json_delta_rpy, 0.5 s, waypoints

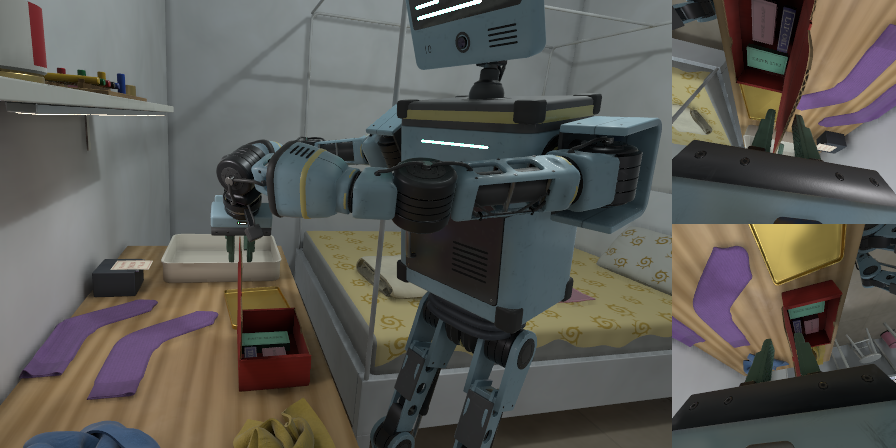R 422 -356 217, 17 42 -89, -93 37 0, 30. L 480 -196 248, -16 -41 -90, 93 -36 0, 25. Base. Camera 796 560 523, -57 -78 -24, -82 57 7

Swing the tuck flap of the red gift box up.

{"right": {"position": {"x": 0.1, "y": 0.2, "z": 0.6}, "rotation": {"roll": -0.1, "pitch": 0.0, "yaw": -0.1}}, "left": {"position": {"x": 0.0, "y": 0.1, "z": -0.1}, "rotation": {"roll": -0.3, "pitch": -0.2, "yaw": 0.5}, "grip": 0.06}, "base": {"forward": -0.7, "left": 0.6, "turn_left": 0.0}}
